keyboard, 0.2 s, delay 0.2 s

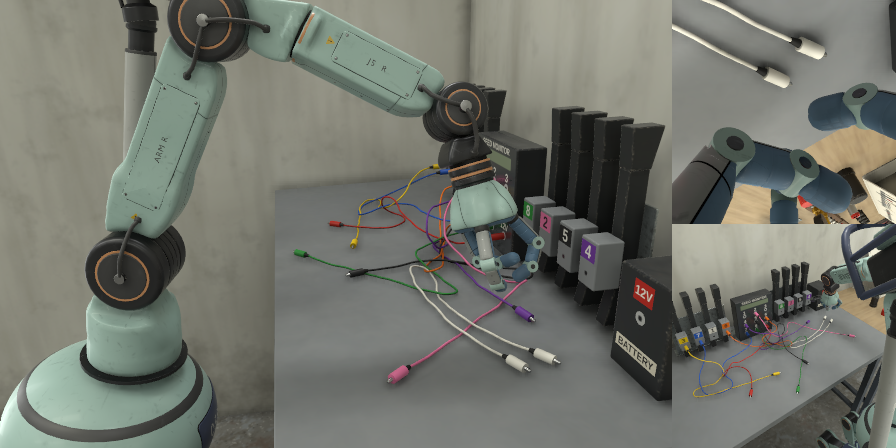R 215 344 668, 23 93 -29, 58 -37 -73, 35, tips 0 28 102, 21 12 132, -21 12 133. Base. Camera 447, -2 33 94, 100 6 0

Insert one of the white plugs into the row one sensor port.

> f18 s8 e1 x1
